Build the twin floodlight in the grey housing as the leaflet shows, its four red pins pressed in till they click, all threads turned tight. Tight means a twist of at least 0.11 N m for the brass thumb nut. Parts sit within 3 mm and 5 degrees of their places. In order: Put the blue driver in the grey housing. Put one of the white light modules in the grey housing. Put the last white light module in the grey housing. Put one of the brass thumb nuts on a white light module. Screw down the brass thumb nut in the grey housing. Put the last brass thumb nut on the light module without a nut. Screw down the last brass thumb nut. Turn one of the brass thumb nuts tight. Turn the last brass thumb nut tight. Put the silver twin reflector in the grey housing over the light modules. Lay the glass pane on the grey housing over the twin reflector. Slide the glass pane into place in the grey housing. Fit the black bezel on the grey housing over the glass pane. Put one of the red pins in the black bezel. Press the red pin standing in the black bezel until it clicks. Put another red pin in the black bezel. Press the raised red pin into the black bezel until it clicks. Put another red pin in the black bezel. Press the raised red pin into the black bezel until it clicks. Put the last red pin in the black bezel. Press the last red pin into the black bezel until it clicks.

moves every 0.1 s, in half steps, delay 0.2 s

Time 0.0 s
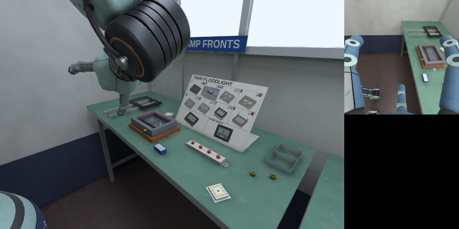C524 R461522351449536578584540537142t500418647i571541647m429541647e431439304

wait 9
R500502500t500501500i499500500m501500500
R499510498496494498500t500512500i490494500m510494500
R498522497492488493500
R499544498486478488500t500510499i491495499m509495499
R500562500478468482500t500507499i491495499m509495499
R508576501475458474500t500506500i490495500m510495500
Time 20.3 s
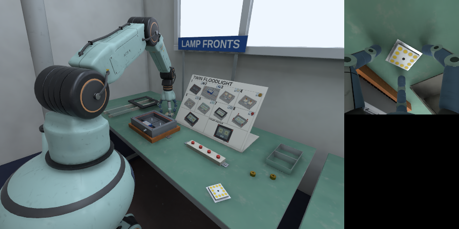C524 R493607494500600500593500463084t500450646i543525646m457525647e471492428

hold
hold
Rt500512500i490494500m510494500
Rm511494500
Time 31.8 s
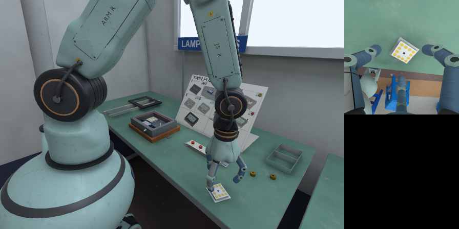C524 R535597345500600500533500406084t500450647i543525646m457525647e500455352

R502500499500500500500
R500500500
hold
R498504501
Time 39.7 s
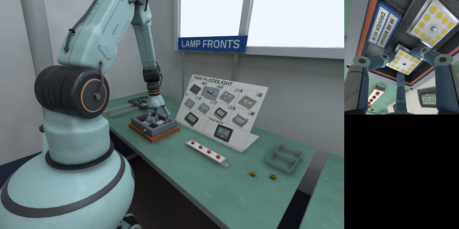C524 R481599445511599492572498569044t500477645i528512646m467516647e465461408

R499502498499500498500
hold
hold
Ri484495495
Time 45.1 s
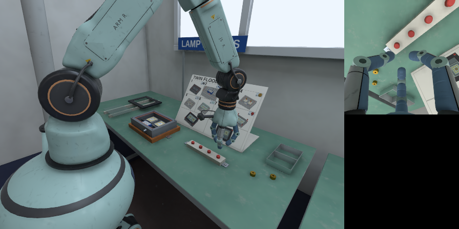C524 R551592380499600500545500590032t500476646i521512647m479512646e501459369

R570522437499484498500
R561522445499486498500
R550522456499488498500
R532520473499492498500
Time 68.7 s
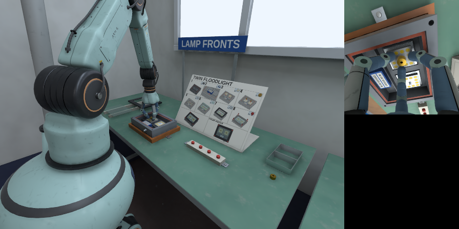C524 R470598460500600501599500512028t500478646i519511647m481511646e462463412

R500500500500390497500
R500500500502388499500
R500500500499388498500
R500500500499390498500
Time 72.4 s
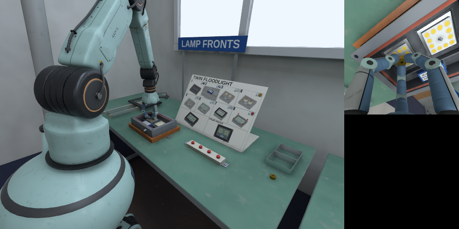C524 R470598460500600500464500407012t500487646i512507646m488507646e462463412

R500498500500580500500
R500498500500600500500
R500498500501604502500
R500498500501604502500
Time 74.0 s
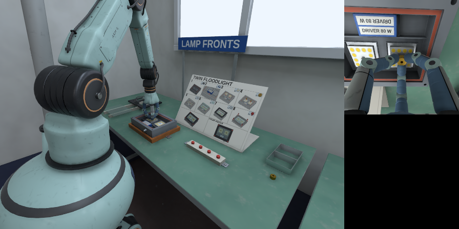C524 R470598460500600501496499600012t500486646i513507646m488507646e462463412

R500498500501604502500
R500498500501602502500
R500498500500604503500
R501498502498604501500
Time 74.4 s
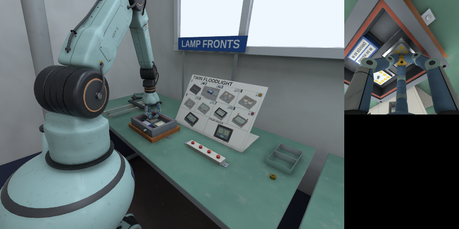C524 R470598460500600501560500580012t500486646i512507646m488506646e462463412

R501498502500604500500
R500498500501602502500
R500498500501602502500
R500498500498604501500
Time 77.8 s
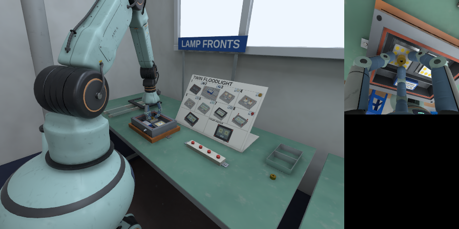C524 R470598460500600501572500431028t500478646i519511647m481511647e462463412

R500500500500398500500
R500500500500398500500
R500500500502396499500
R500500500500396497500
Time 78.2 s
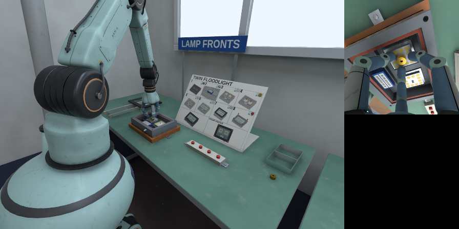C524 R470598460500600501600500491028t500478646i519511647m481511647e462463412

R500500500499396498500
R500500500499398498500
R500500500500398500500
R500500500500398500500
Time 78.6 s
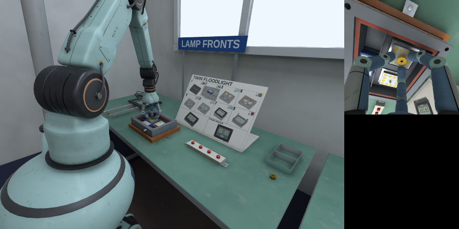C524 R470598460500600500570500571028t500478646i519511647m481511647e462463412

R500500500500396497500
R500500500500396497500
R500500500500398500500
R500500500500396500500
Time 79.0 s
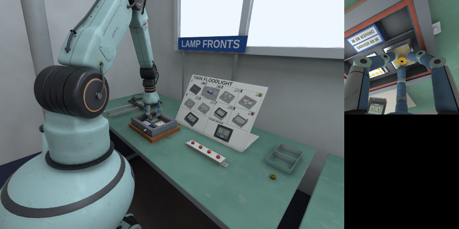C524 R470597460500600501501499600028t500478646i519511647m481511647e462463412

R500500500500396497500
R500500500500398497500
R500500500499398498500
R500500500499398498500
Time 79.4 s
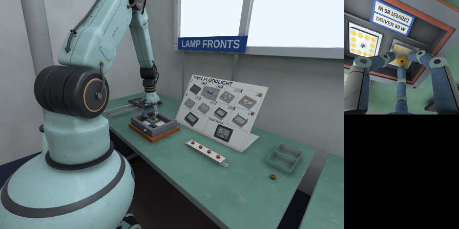C524 R470597460500600501430500572028t500478646i519511647m481511647e462463412

R500500500502396499500
R500500500502396499500
R500500500500398497500
R500500500499396498500
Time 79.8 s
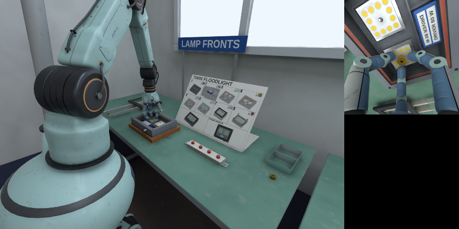C524 R470598460500600501400500503028t500478646i519511647m481511647e462463412

R500500500499396498500
R500500500502398499500
R500500500502398499500
R500500500499404498500
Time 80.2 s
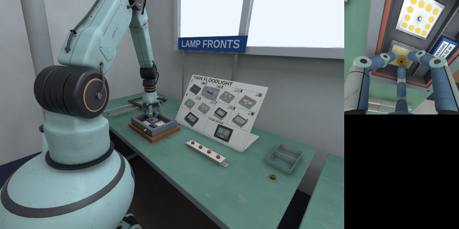C524 R470598460500600501427500432028t500478646i519511647m481511647e462463412

R500500500499440498500
R500500500500478500500
hold
hold
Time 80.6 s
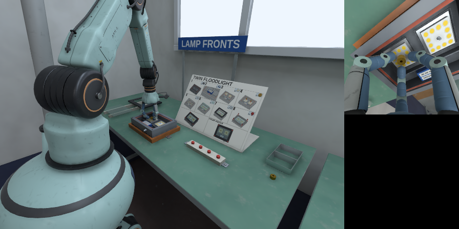C524 R470598460500600500465500406028t500478646i519511647m481511647e462463412

hold
hold
hold
R501502502
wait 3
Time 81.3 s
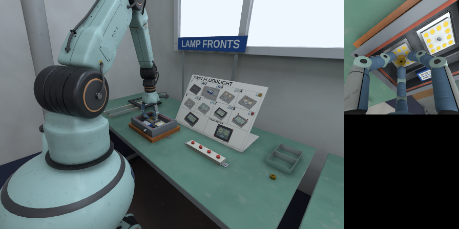C524 R470598460500600500465500406028t500478646i519511647m481511647e462463412

R497500500
Rt500504501i495497500m504498500
hold
Rt500505500m504498500
Rt500506500i495497500m505497500
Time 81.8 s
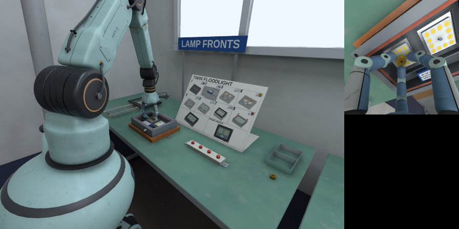C524 R470598460500600500465500406022t500481647i516509647m483510647e462463412

Rt500506500i495497500
Rt500503500i497499500m505497500
Rt500502499i497498499m502499499
Rt500508496i490494494m509495495
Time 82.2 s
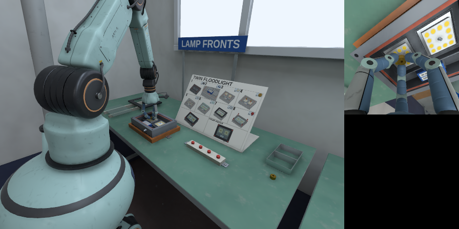C524 R470598460500600500465500406015t500485648i513508648m487508647e462463412

Rt500514493i483490489m516491490
Rt500513493i484491490m514492491
Ri485491491
Rt500512494
R500500500500508500500
R500500500500542500500
R500500500501580502500
R500500500501598502500
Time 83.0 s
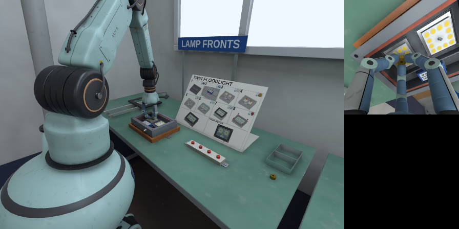C524 R470598460500600500459500409012t500486647i512507647m488507646e462463412

R500500500498604501500t500513494i483490490m515490491
R500500500498604501500t500515492i481489488m517489489
R500500500501602502500t500517491i479488486m519488487
R500498500501604502500
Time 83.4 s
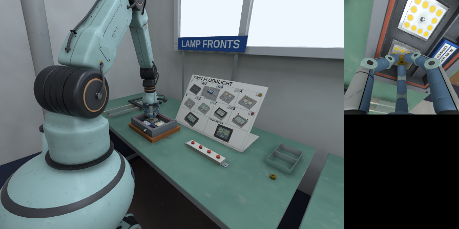C524 R470598460500600500409500460012t500486647i512507647m488507646e462463412

R500498500500604503500m518488488
R500500500500604503500
R499500498498602501500
R499498498498602501500
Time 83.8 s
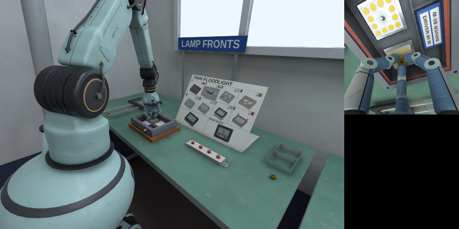C524 R470598460500600501407499536012t500486646i512506647m488507646e462463412

R498498501501604502500
R500500500501604502500
R500498500500602503500
R500498500500604503500
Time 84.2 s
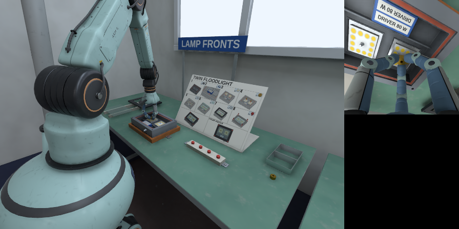C524 R470598460500600501458499591012t500486647i512506646m488507646e462463412

R500500500500604500500
R498498501500604500500
R498498501501602502500
R500498500501604502500
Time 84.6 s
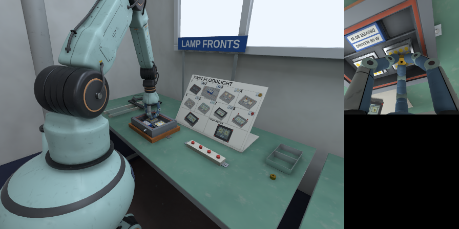C524 R470598460500600500533500594012t500486646i512507646m488507646e462463412

R500498500500604503500
R500498500500602503500
R500498500501602502500
R498498501500602500500
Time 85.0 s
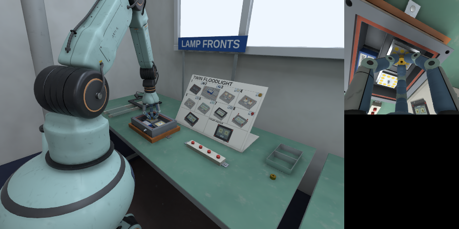C524 R470598460500600500590500544012t500486646i512507646m488507646e462463412

R498498501500604500500
R500498500501604502500
R500498500501604502500
R500498500500604503500
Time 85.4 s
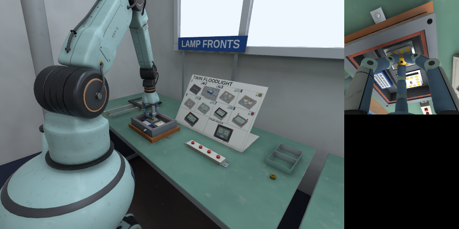C524 R470598460500600500595500469012t500487646i512507646m488507646e462463412

R500498500500604503500
R500498500500602500500
R500498500500596500500
R500498500500560500500
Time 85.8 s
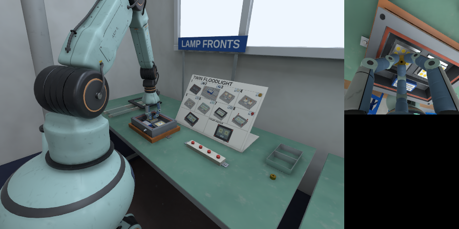C524 R470598460500600501546501411012t500486646i512507646m488507646e462463412

R500498500500522500500
Rt500514493i482490489m516489490
Rt500511494i485492491m513491492
hold
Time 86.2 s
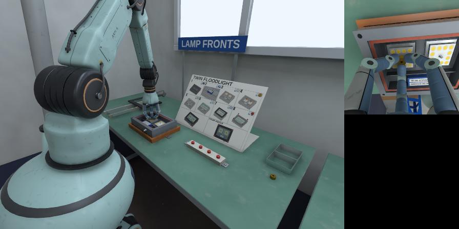C524 R470598460500600501511501401012t500486646i512507646m488507646e462463412

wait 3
R500496500
hold
hold
Rt500509496i489494494m510493494
Rt500503499i496498498m503498498
Rt500499500i501500500m499500500
Rt500497500i503501500m497501500
Rt500495500i504502500m496502500
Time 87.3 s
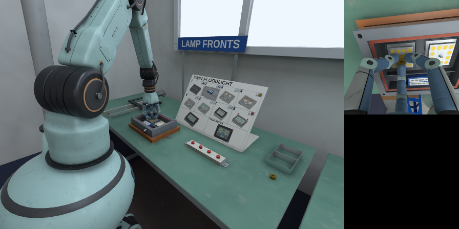C524 R470598460500600501511501401015t500485647i513508647m487508647e462463412

Rt500493500i506504500m494503500
Rt500495500i504503500m496503500
Rt500498500
R499502498500492500500
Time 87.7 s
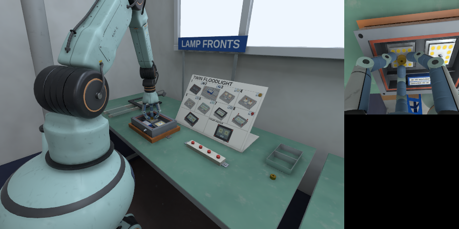C524 R470597460500600501511501401027t500478647i518511647m482510647e461463412

R500500500500454500500
R500500500500414500500
R500500500499396498500
R500500500500392497500
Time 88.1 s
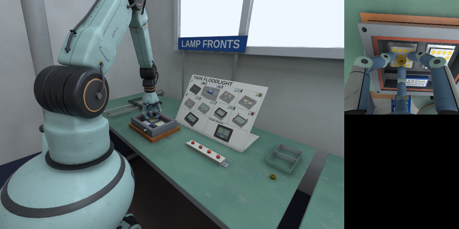C524 R470598460500600501543501410028t500478647i519511647m481511647e462463412

R500500500502390499500
R500500500500390500500
R500500500499390498500
R500500500500390497500
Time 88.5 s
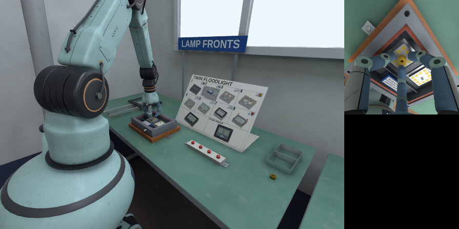C524 R470598460500600501592500460028t500478647i519511647m481511647e462463412

R500500500500390497500
R500500500499390498500
R500500500499390498500
R500500500500390500500
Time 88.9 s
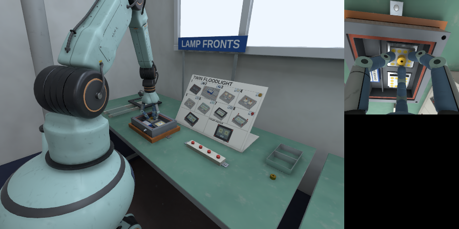C524 R470598460500600501587499549028t500478647i519511647m481511647e461463412

R500498500500390500500
R500500500500390497500
R500500500500392497500
R500500500499390498500
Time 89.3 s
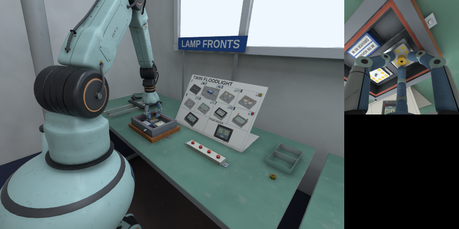C524 R470598460500600501523499597028t500478647i519511647m481511647e461463412

R500500500499390498500
R500500500500390500500
R500500500500392500500
R500500500500390497500
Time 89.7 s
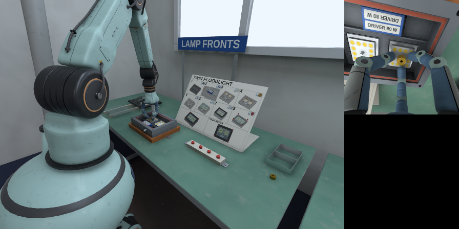C524 R470598460500600500445500583028t500478647i519511647m481511647e462463412

R500500500500388497500
R500500500500390497500
R500500500502390499500
R500500500500392500500
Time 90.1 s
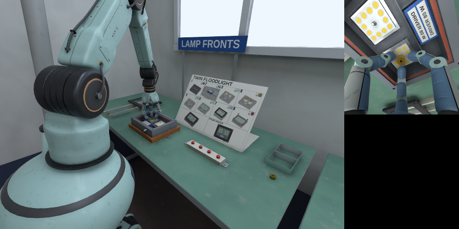C524 R470598460500600500403500525028t500478647i519511647m481511647e461463412

R500500500499390498500
R500500500500398497500
R500500500502436499500
R500500500500476500500
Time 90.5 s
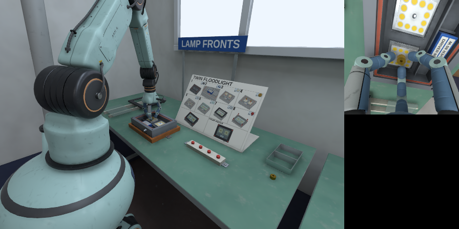C524 R470598460500600501420500440028t500478647i519511647m481511647e462463412

hold
hold
hold
hold
hold
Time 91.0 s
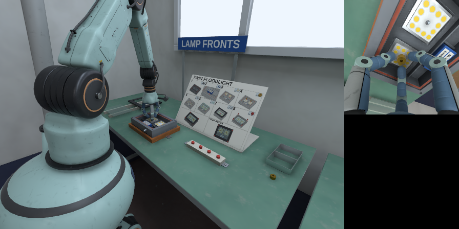C524 R470598460500600501427500432028t500478647i519511647m481511647e462463412

R500502500
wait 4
R503500500t500506500i495497500m504497500
hold
Rt500506500i495497500m504497500
Rt500506500i495497500m505498500
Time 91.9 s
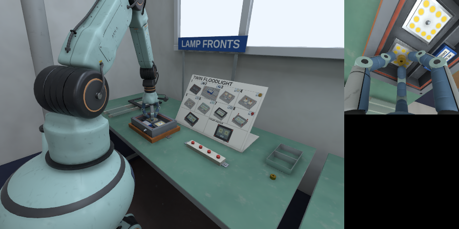C524 R470598460500600501427500432023t500481647i517510647m483510647e462463412

Rt500506500i495497500m504498500
Rt500501499i499499499m502499500
Rt500507496i491495495m508495496
Rt500513493i484491490m515491491
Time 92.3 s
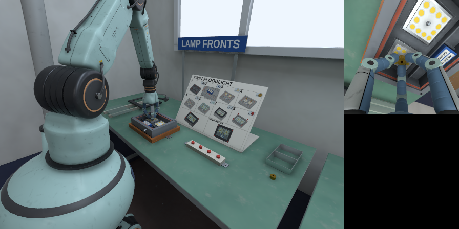C524 R470598460500600501427500432015t500485647i513508647m486508647e462463412

Rt500518490i479488486m520488486
Rt500517491m520489487
R498498501500508500500
R498498501500544500500i481488487
R500498500500582500500
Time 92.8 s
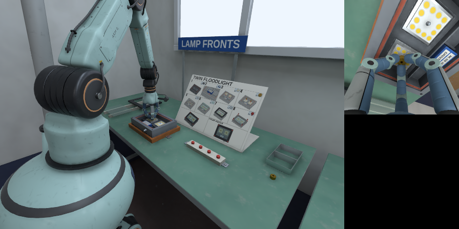C524 R470598460500600500426500433012t500487646i512507646m487507646e462463412

R500498500501602502500
R500500500500606503500
R500500500500606503500i479490487m517488488
R500498500498606501500
